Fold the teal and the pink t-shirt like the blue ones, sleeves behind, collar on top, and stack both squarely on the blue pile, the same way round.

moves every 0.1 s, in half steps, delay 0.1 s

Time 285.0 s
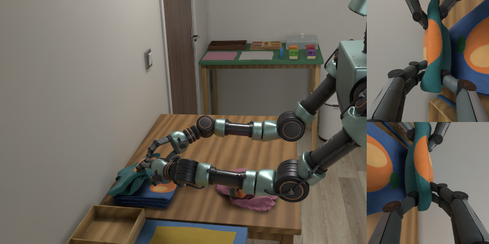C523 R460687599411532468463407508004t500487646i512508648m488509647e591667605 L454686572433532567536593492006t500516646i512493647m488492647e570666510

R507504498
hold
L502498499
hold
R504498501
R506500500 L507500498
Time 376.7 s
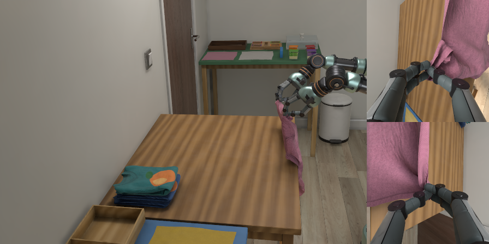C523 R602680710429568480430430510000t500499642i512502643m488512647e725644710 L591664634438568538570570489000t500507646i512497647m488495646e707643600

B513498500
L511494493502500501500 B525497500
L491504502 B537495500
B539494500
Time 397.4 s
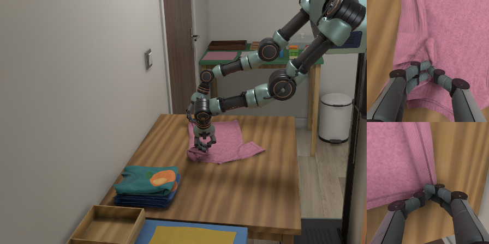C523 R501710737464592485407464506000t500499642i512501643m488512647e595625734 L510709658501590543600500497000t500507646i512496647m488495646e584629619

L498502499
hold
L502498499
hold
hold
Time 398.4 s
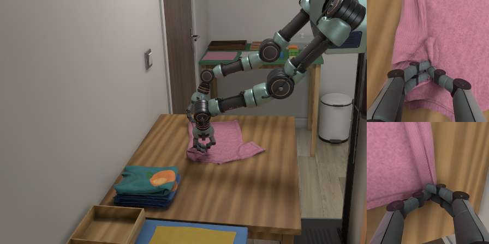C523 R502710737464592485407464506004t500490644i512509644m488514646e597627734 L510710658501591542600500497006t500512644i512490646m488489645e584629619

R509494498i500511501m500508500 L511500499t500510501i500489501m500490501
R509496498t500494500m500503500 L509500498t500503500i500495500m500497500
R509496498 L509498498
R509498498 L508498500
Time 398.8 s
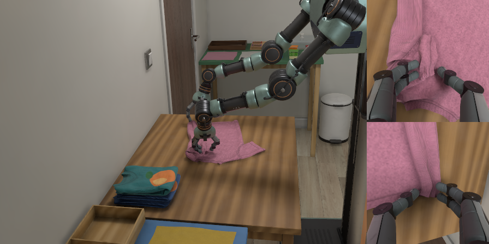C523 R503709737464592485407464506032t500475645i512523646m488525646e599629734 L512711658501591542600500497033t500526645i512475647m488476647e585630619

R509498498 L510498501
R509498498 L511498499
R511498499 L509498498
L507496498
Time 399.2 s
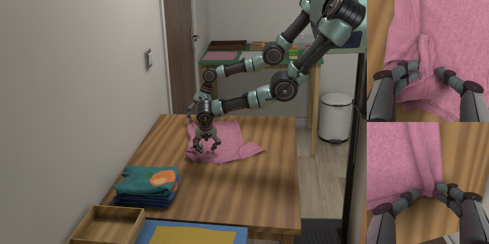C523 R504710736464592485407464506032t500475645i512524646m488525646e601630734 L513711658501591542600500497033t500526645i512475646m488476647e587632619

hold
hold
hold
hold
R504496499
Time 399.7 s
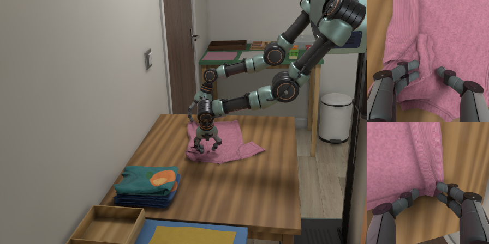C523 R505710737464592485407464506032t500475645i512524646m488525646e601631734 L514710658501591542600500497033t500526645i512475646m488476647e588632619

R504488499 L504490499
R507478498 L507478498
R509466498 L507466496
R511460497 L506458493499500504500
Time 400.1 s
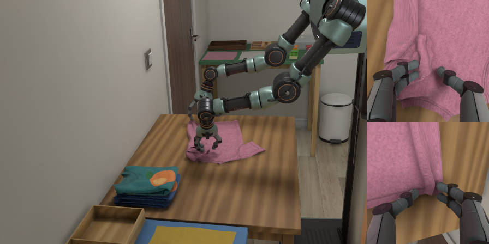C523 R505706736464592485407464506032t500475645i512524646m488525646e604633733 L514707657501591542600500497033t500526645i512475646m488476647e590634619

R517456493499500498500 L502454488495500509500
R521456487499500496500 L499454483492500514500
R524460482500500494500 L494456479492498514500
R522466482 L492462477492498512500
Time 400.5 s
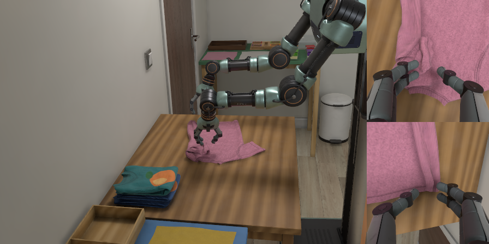C523 R509697734466593485406467506032t500475645i512524646m488525646e608636732 L514698654493592538600508497033t500526645i512475646m488476647e596637619

R520478483499500496500 L489472480495500511500
R514484488 L492480485496500507500
R511492493 L497488491
L499494496499500502500
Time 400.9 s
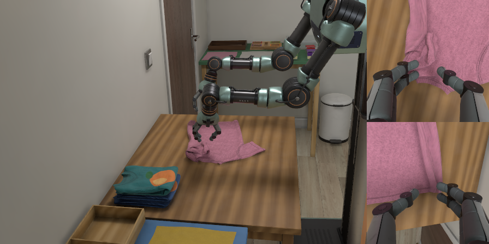C523 R512694732468593485405469506032t500475645i512524646m488525646e610637730 L512694651488593535599514497033t500526645i512475646m488476647e598638618

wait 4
R501498498
hold
R500498500
hold
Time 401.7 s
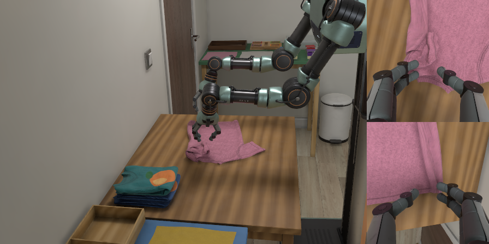C523 R512694732468593485405469506032t500475645i512524646m488525646e610637730 L512694651488593535599514497033t500526645i512475646m488476647e598638618

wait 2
R504498499 L504498499
R507498498 L507498498 B502500500
R512498495 L511498497 B505500500
R516498494 L516498496 B508499500
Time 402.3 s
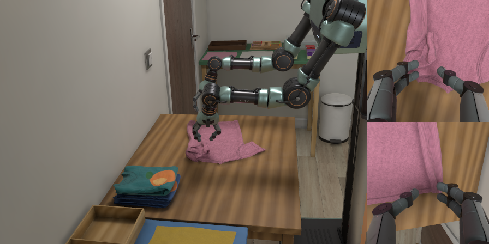C523 R512694732468593485405468506032t500475645i512524646m488525646e610638730 L512693651488593535599514497033t500526645i512475646m488476647e598639618

R518500495 L520500496 B510499499
R523498494 L525500495 B512499499
R527498494 L529498494 B513499499
R532498491 L530498490 B515499500
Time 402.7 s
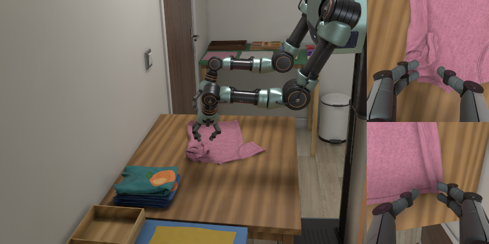C523 R512694732468593485405468506032t500475645i512524646m488525646e610640730 L512694651488593535599514497033t500526645i512475646m488476647e598641618

R532498491 L532498491 B515499500
R532498491 L532498491 B516499499
R532498491 L534500491 B516499499
R531498493 L531498493 B516499499
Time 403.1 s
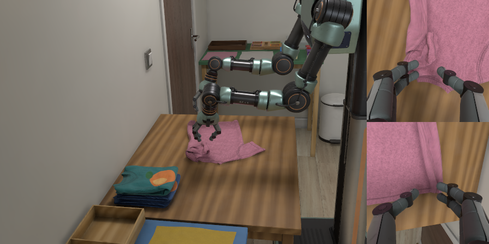C523 R512694732468593485405468507032t500475645i512524646m488525646e610643730 L512694651488593535599514497033t500526645i512475646m488476647e598644619

R529500494 L530498492 B515499500
R530498492 L530498492 B514499500
R523496494 L527500494 B512499500
R523498494 L523498494 B510499499
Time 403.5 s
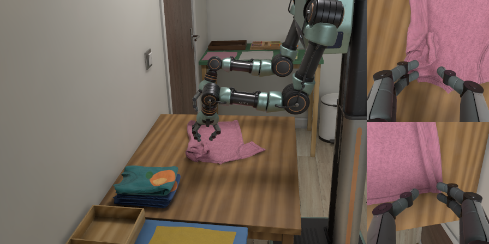C523 R512694732468593485405469507032t500475645i512524646m488525646e610644730 L511694651488593535599514497033t500526645i512475646m488476647e598645619

R518498495 L518498495 B508500499
R514498496 L511496497 B505500500
R507498498 L507498498 B503500500
hold
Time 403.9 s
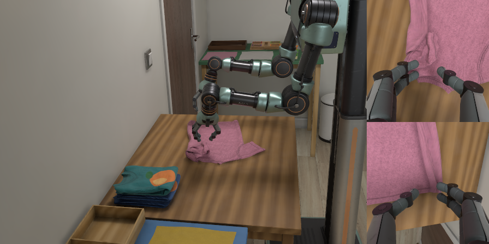C523 R512694732468593485405469507032t500475645i512524646m488525646e610645730 L511694651488593535599514496033t500526645i512475646m488476647e597646619

hold
L502498501
hold
hold
R496500501501500498500t500507500i500493500m500493500 L498500506
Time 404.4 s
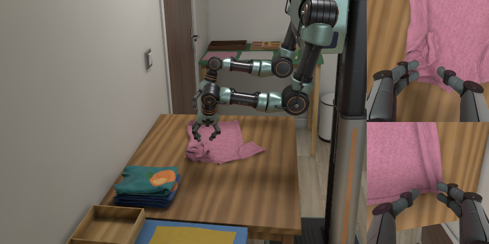C523 R512694732468593485405469507032t500475645i512524646m488525646e610645730 L512694651488593535599514496033t500526645i512475646m488476647e597646619

R489500503502500494500t500502500i500499500m500499500 L496502513502500499500
R482502505502500492500t500509497i500493498m500493498 L493504523505498497500
R477506508501498490500t500504500i500496500m500495500 L491506529507498498500
R472508508502498488500m500496501 L490508533507498498500
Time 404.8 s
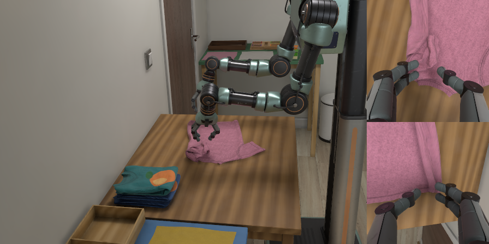C523 R509695733472595486404472506022t500481644i512519645m488520646e603643730 L510695654489592537599513497033t500526645i512475646m488476647e595645621

R470510508502498486500t500501502i500498501m500497501 L490512534507496496500
R473514506505500485500t500503501i500497501m500496501 L490516534509496497500
R472518508505500483500t500508497i500494498m500493497 L490518533509496497500
R473524506504498480500t500502500i500498500m500498500 L491524529510496495500
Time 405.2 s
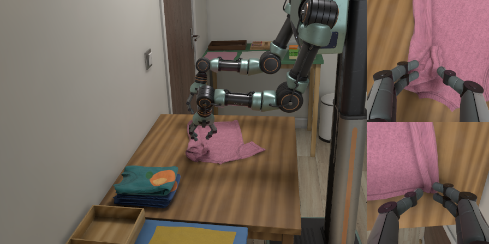C523 R503698734482598488402483505015t500484646i512516647m488515647e591637732 L507698662490590542599511500033t500526645i512475646m488476647e592644624

R477528506504498480500 L493528523512496495500
R487532502504498480500i500501501 L495534515512498495500
R494534500505500485500 L500536508509498497500
R500532500502500492500 L501534502
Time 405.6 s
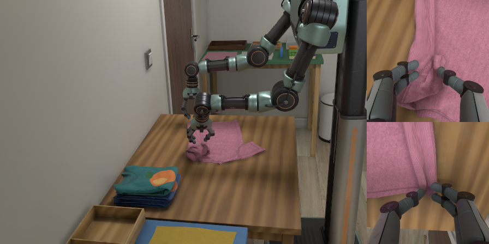C523 R499705735497599490400497503012t500485645i512514646m488514647e577628733 L506704666493587548600507503033t500526645i512475646m488476647e588643623

R502530501 L502532499
R506524502500500500500 L502524499
R504518501 L502518501
R502508501
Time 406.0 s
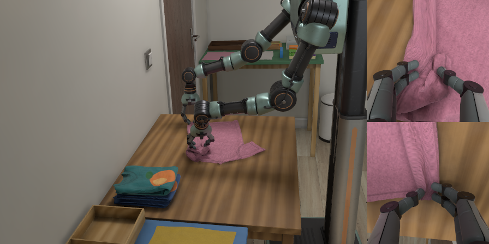C523 R499711735499600491400499503012t500485645i512514646m488514647e573624733 L506711666493587550600506504033t500526645i512475646m488476647e586642623

R502502499 L502502499
hold
R504498499
hold
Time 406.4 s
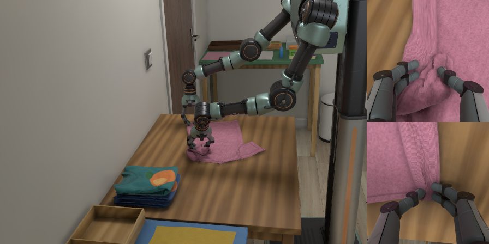C523 R499712735499600491400499503012t500485645i512514646m488514647e573624734 L506711666492586550600507504033t500526645i512475646m488476646e587642623

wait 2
Rt500499500
Lm500499501
Rt500496500i500503500m500503500 Lt500504500i500496500m500495501
R504500499t500486500i500512500m500513499 L504502499t500512500i500488500m500485500
R507502498t500478499i500518500m500522499 L506504500t500520500i500480500m500473499
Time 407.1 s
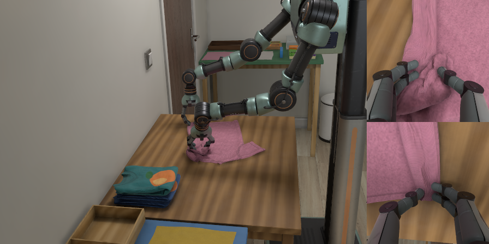C523 R499712736499600491400499503019t500481645i512517646m488517646e573624734 L506711666492587550600507504040t500530645i512472646m488474646e587642623

R509500498t500478499i500518500m500523499 L508504500t500525500i500475500m500462498
R509498498t500487499i500515500m500519499 L508502500t500524500i500478500m500461496
R508498500i500511500m500505500 L508500500t500520499m500468495
R508498500t500502500i500498500m500497500 L511500499t500517498m500478495
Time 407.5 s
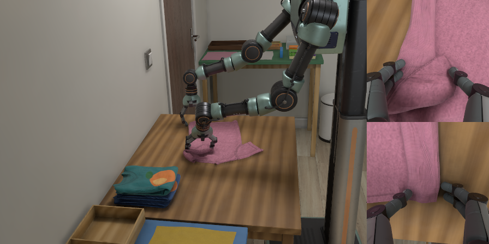C523 R500713735499600491400499503059t500461644i512535646m488539646e575626733 L507712666492587549600507504098t500555646i512446647m488434644e588643623

R509498498t500512499i500488499m500488500 L511500499t500511498m500499500
R509498498t500504501i500496500m500495501 L511500499m500514504
R509496498t500503501i500498500 L508498500t500502499m500517504
R508498500t500509499i500493499m500493499 L508498500t500499500m500513503
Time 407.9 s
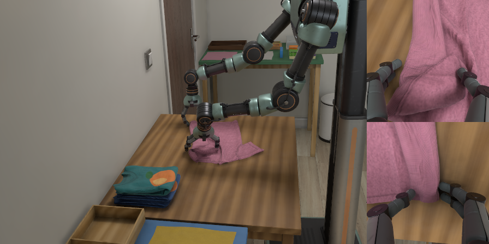C523 R502713735499600491400499503046t500467645i512530646m488532646e577628733 L509712666493587550600506504107t500565644i512444647m488437645e589643623

R508498500t500513497i500490498m500490498 L508500500t500498500
R508498500t500509498i500493499m500493499 L508500500t500499501i500501500
R509498498t500503500i500496500m500496500 L508498500t500491503i500507501m500507501
R509496498 L508500500t500483503i500513501m500513501
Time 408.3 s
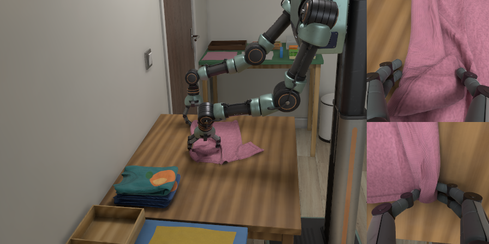C523 R503713735499600491400499503028t500478643i512522645m488524645e579629733 L510712666493587550600506504099t500561645i512445647m488444647e591644623

Rt500498502i500500501 L509500498t500482502i500514501m500514501
R504498499i500500501m500500501 L509500498t500488501i500508500m500509500
L506502500t500494499i500504499
L506502500t500498499
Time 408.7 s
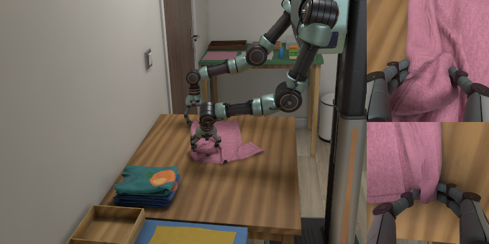C523 R504713735499600491400499503029t500476645i512522646m488524646e580630733 L511712667493587550600506504074t500548647i512457648m488456647e592644623

L506502500i500501499m500501499
L509502498t500499500i500502500m500503500
L511502499t500499500
L511502499i500502500m500503500
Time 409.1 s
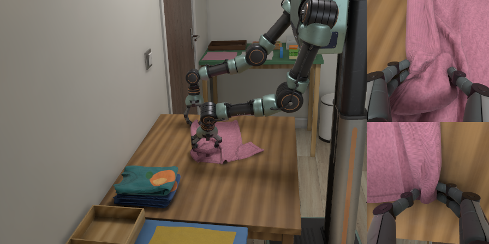C523 R503713735499600491400499503030t500476645i512521646m488524646e580630733 L512712667493586550600506504070t500545646i512459647m488458647e593644623

L511502499i500502500
Rt500499500
L506502500
Li500501500m500502500
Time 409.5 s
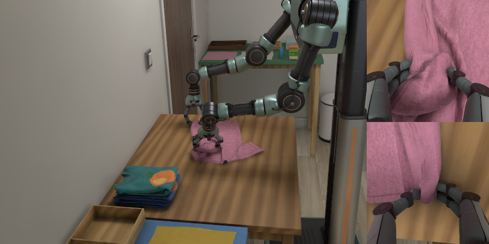C523 R503713735499600491400499503030t500475645i512521646m488524646e580630733 L513712667493586550600506504067t500544646i512461647m488459647e594645623

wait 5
R502498499500500506500 L502500499501500504500t500500499
R502498499502500513500i500501500 L501498498500500508500t500499500i500499500m500501500
R502496499502500521500i500502500 L499496498500500515500i500498500m500499500
R502494499501500525500 L494496498499500518500i500497500
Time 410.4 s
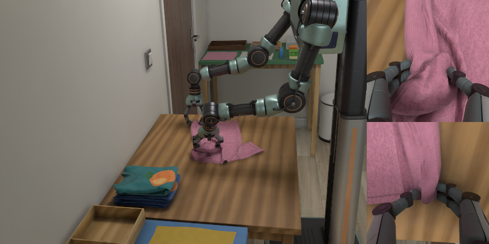C523 R503712735493599492400493503031t500475645i512522646m488524646e586634732 L513712667490586550599510504067t500544645i512461647m488460647e597645623

R502494501501500525500i500502500 L490496499499500518500t500498500
R498496499501500523500t500500501 L484496499499500516500t500497500m500499500
R494498500502500515500 L479498500
R492498500500500506500 L479500500500500506500t500497500
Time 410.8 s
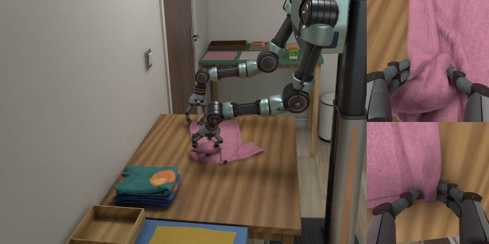C523 R503711735476597492403476503032t500475645i512524646m488524646e594639731 L511711666481585549598520504067t500544645i512459647m488459647e599645624

R490500499 L477502499
R489500501 L477500499
R492500500 L477500499
R494500500 L479500500
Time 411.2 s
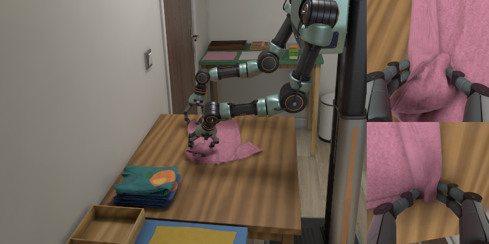C523 R500711735475597492403475503031t500475646i512524646m488524646e592638731 L506711666480584550598521504066t500542645i512459647m488459647e594645623

R494500500t500499500 L482502499
R494500500 L482500499
R496500501 L484500499t500499501
R496500501 L485500500
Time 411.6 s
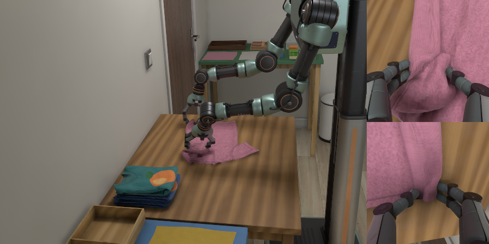C523 R499711735475597492403475503032t500475645i512524646m488524646e591637731 L503711666480584550598521504066t500542645i512459647m488459647e591643623

hold
hold
hold
L499492498t500495500i500505500m500505500
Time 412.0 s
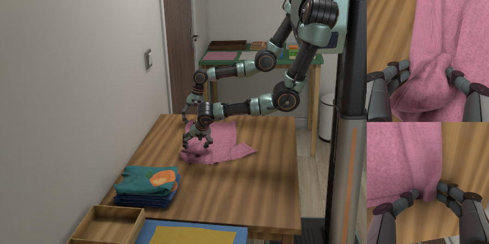C523 R498711735475597492403475503032t500475645i512524646m488524646e590637731 L501710666480584550598521504066t500542646i512459647m488459647e590643623

L499482498t500488500i500512500m500512500
L499470498i500512500m500512500
L499462496t500495499i500504500m500504500
L495458488496500501500t500485496i500511498m500511498
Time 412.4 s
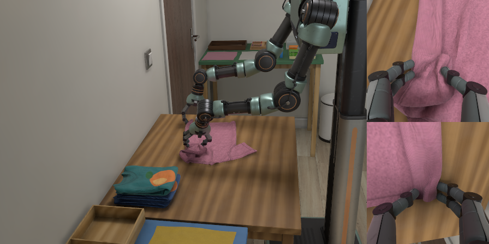C523 R498711735475597492403475503032t500475645i512524646m488524646e590637731 L501705666479584549598522504045t500532646i512469647m488469647e591644623

R502500499 L489456480492502500500t500477493i500517496m500517496
L483464472491504502500t500500501i500502500m500502500
L479472465489504501500
L479482458489504501500
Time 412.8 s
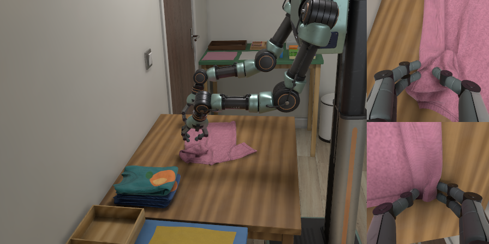C523 R498711735475597492403475503032t500475645i512524646m488524646e590637731 L498698660480587544597522501031t500524645i512475646m488476646e588643621

L478486456489502501500t500505501
Rt500499501 L480496454489502501500
L482498457492502500500
L482502455492502500500
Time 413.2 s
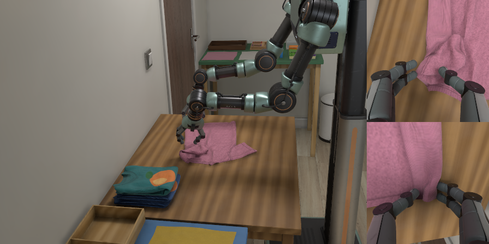C523 R498711735475597492403475503032t500475646i512524646m488524646e590637731 L493697651480590538597523497040t500529646i512472647m488472646e584642617

L482506457491502502500
L481510459491502502500
L486512464494502500500
L490510472496502501500
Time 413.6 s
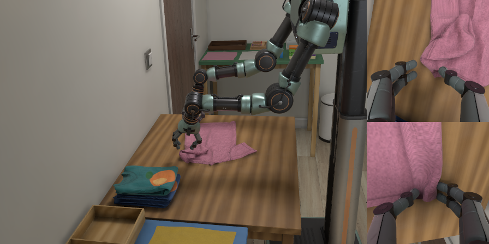C523 R498711735475597492403475503032t500475646i512524646m488524646e590637731 L490699642481592534597522495040t500529646i512472647m488472646e580640613

Rt500499500 L494508479
L497504489498500501500
L501502496498500499500
L502498501
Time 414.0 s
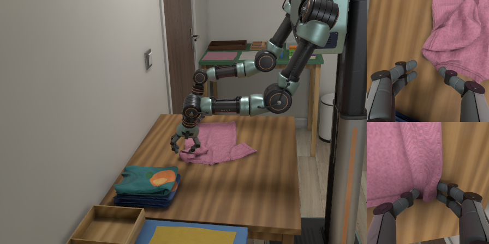C523 R498711735475597492403475503032t500475646i512524646m488524646e590637731 L488701639481593532597523494040t500529646i512472647m488472646e579640611

hold
L502498501
L502504501
L499510502
L499516502
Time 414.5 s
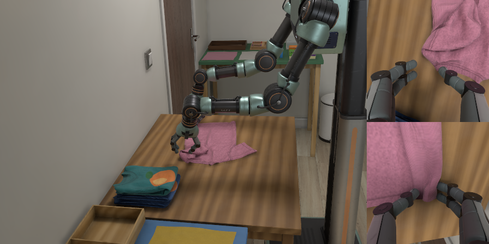C523 R498711735475597492403475503032t500475645i512524646m488524646e590637731 L489702639481593532597522494040t500529646i512472647m488472646e579640612

L499522502
L499526502
L499526502
L499526502
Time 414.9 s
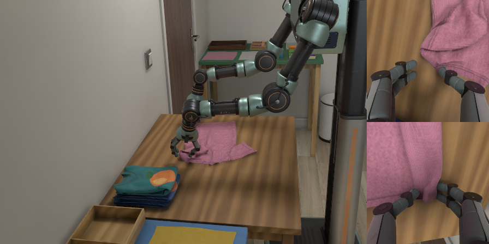C523 R498711735475597492403475503032t500475645i512524646m488524646e590637731 L488707640481593532597522494040t500529646i512472647m488472646e577639612

L499524502
L499518502
Rt500498500 L499512502
L502506501
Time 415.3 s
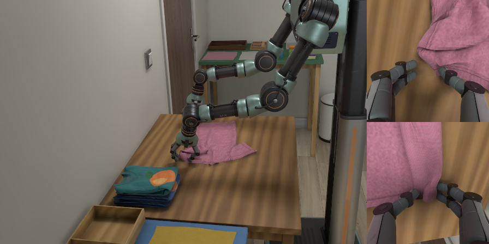C523 R498711735475597492403475503032t500475645i512524646m488524646e590637731 L487711640481593532597522494039t500529646i512472647m488472646e576638613

L502506499
L501506496t500501500
R500500500 L498504493
L496504486
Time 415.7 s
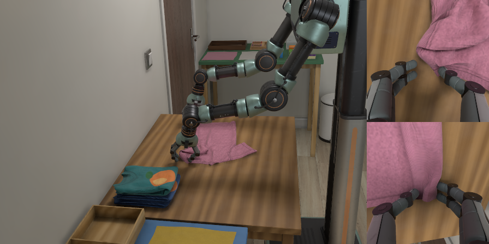C523 R498711735475597492403475503032t500475645i512524646m488524646e590637731 L487711640481593532597522494039t500528645i512472647m488472646e575638613

L495504482
Rt500499501 L496504480t500502501
L495504482
L496504480
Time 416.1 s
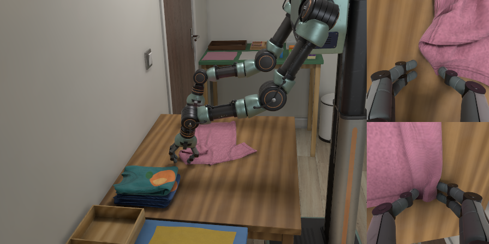C523 R498711735475597492403475503032t500475645i512524646m488524646e590637731 L486711637481593532597522494039t500528645i512472647m488472646e574637611

L496504480
L496504480
L496504484
L499506489t500503501
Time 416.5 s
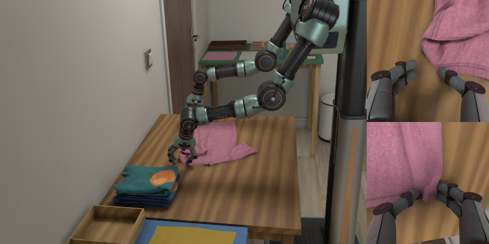C523 R498711735475597492403475503032t500475646i512524646m488524646e590637731 L485711634481593532597522494039t500528645i512472647m488472646e572636609

L500506492
hold
hold
hold
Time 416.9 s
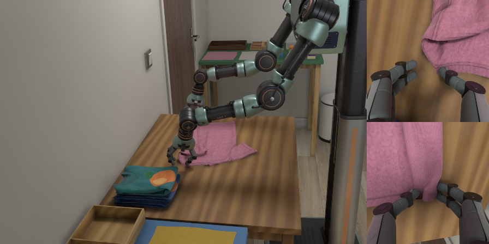C523 R498711735475597492403475503032t500475646i512524646m488524646e590637731 L484711634481593533597522494040t500529645i512472647m488472646e572636609

R500494500 L504498495
R502488501 L504490495
R504478499 L502478499
R507472498500500500500 L503466503t500499500
R509470497500502492500t500501499 L509462511497500497500
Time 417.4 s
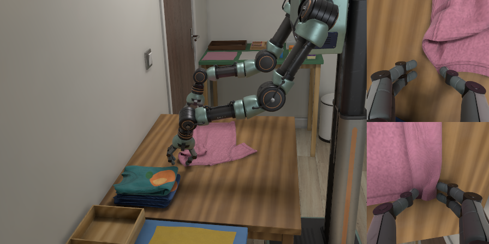C523 R498709735475597492403475503033t500474646i512524646m488524646e592638731 L484709633481593532597522494042t500531646i512472647m488472646e574637608

R511472497501504484500 L515464519492502491500
R507474496500506479500 L519470527491502489500t500499499
R507482496500504479500 L520476531491502489500
R510488495500504479500 L521484534493502489500
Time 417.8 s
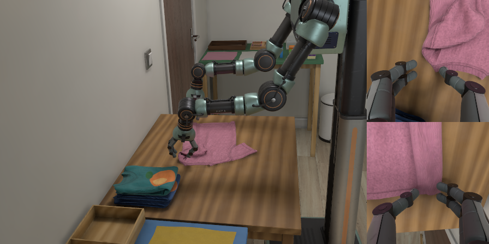C523 R500704735486599493401486506032t500475645i512524646m488524646e587635730 L487702637487595528598516492040t500530646i512472647m488472646e574637613

R510490495499504481500 L521486534493502489500
R507494496500504487500 L520492537492502491500
R506500500 L518500539493502494500
R506506500 L515508540493504494500
